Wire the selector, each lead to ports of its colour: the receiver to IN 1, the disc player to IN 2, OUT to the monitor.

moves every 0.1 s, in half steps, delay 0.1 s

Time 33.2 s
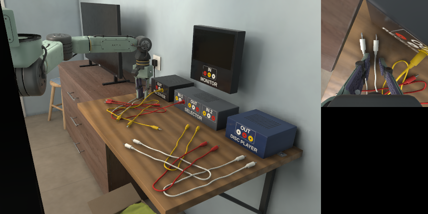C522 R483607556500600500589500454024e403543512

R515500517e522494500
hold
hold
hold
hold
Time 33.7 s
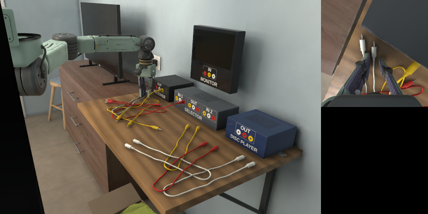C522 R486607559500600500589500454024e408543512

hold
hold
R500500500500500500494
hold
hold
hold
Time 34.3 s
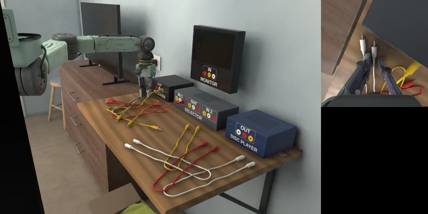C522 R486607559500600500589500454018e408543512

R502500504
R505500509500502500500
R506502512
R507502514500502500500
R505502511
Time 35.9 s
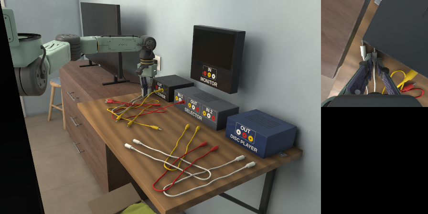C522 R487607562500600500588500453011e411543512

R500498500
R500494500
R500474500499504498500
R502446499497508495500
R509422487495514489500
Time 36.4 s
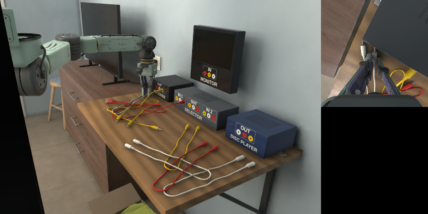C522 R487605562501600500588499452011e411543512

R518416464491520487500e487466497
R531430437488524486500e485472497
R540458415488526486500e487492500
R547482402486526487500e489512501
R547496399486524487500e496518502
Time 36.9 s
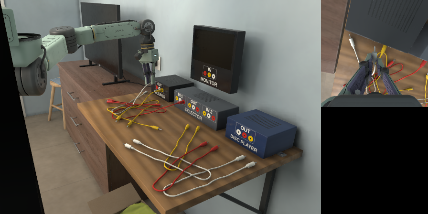C522 R493587550511599492577486438011e407537512

R550500396484526486500e504524503
R548502397484526486500e511526503
R549510403483526489500e517530503
R546526414483524489500e521538503
R540540437486520489500
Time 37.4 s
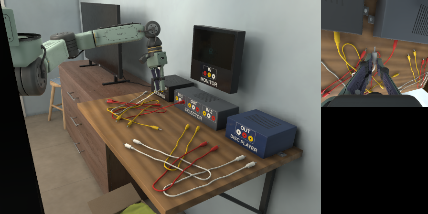C522 R505588524519595476558469425011e409542512

R535550467490512494500
R526542489496506497500
R515524499499502498500
R507510501
R503502501500500500500
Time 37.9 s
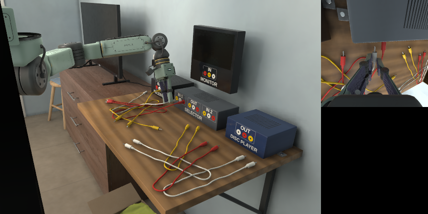C522 R513597515520592466548461422011e414551512

hold
hold
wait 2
R504500503500498500500
R508500507
R511498508500498500500
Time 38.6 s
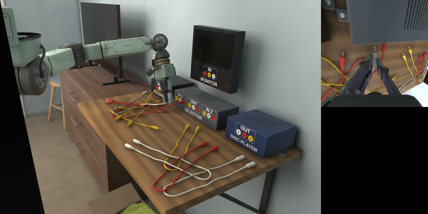C522 R514598515520592467549461422011e415551512

R512498505
R512500505
R511500508
R513500509
R515500508
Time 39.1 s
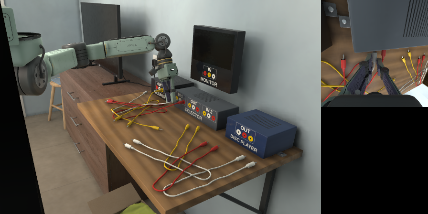C522 R517597517520592467549461422011e418551512

R516500510501498497500
R516500510503498496500e511494499
R517500511e513492500
R516500510
hold
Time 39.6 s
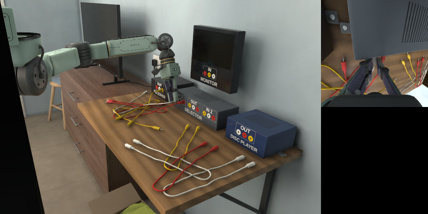C522 R519597519520592467549461422011e422550511

hold
hold
R505500504
R500500500
R497500499
R499500498501500497500
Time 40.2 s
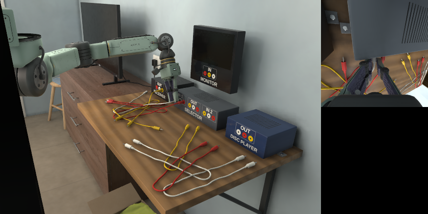C522 R519597519521592467549461422011e421550512

hold
hold
R500500500500500500517
hold
hold
hold
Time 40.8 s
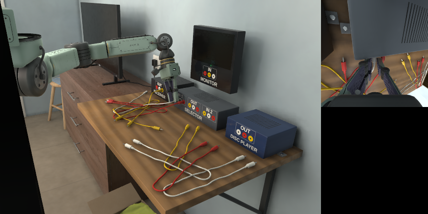C522 R519597519522592468549461422016e420550512

hold
R499500498
hold
hold
hold
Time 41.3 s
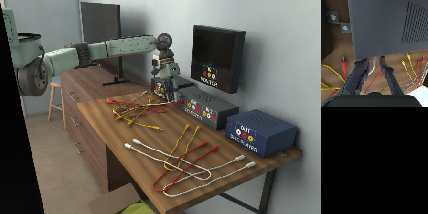C522 R519597519522592468549461422028e420550512

R496488505
R490470507
R482444518504496503500
R475432531507490505500e489450501
R461444556511482508500e478448500
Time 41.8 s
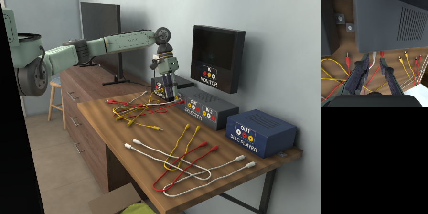C522 R517590521521593469551463422028e419548512

R448472578512476510500e471462501
R441492591514472513500e473474500
R441498595514472515500e481478498
R441500591514474515500e485478497
R440502594514474513500e493480499
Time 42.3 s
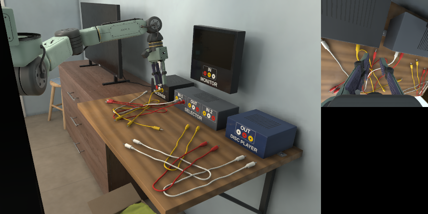C522 R503584542516597485570477433028e413538512

R440500594513474516500e501484497
R441502591513474516500e511486499
R442508588511474517500e513488495
R448516578510476515500e519494497
R465524554508482512500
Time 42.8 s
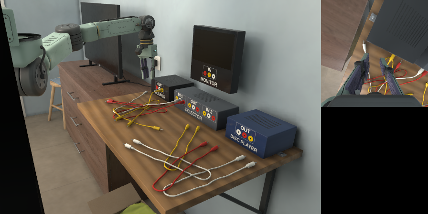C522 R487585566505600497586494450028e414534511

R485526523506490508500
R497520508503494505500
hold
hold
hold
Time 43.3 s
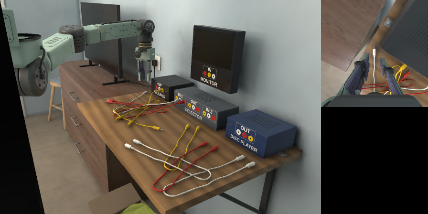C522 R484589571500600500590500456028e417535511

hold
R498514496
R496530493
R495556489
R495574487
R497570490e480530501
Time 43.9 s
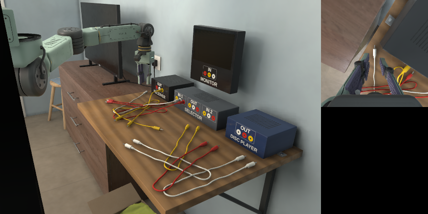C522 R483595570500600500590500456028e414538512

R498546496
R499526498
R500516500
hold
hold
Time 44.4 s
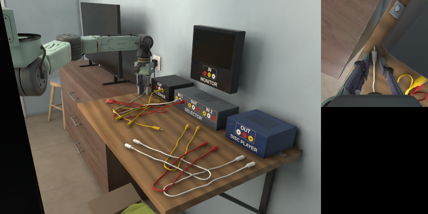C522 R483607568500600500590500456028e412543512

hold
hold
hold
R500500500500500500472
hold
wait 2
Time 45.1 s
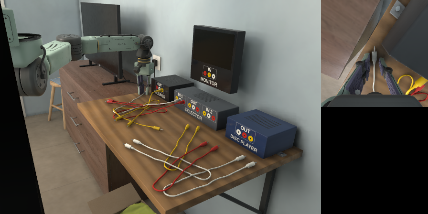C522 R483607569500600500590500456023e412544512

hold
hold
hold
hold
R500498500
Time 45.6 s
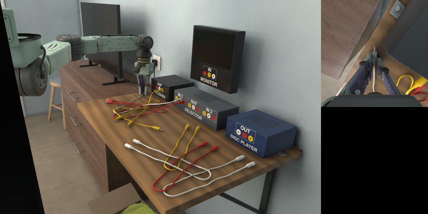C522 R483607569500600500590500456011e412544512

R500492500
R500472500497506495500
R501444497494518488500
R503422487488532481500
R506408468482546473500e474476498
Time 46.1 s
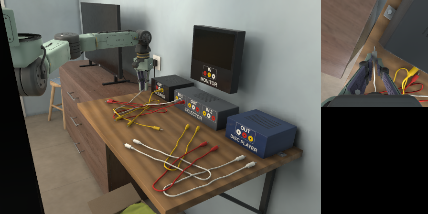C522 R483599568505600497586494449010e411542512

R513436446476552470500e480494501
R517486428472556472500e482526500
R523532435473548478500
R529550460481532485500
R526544485490516494500
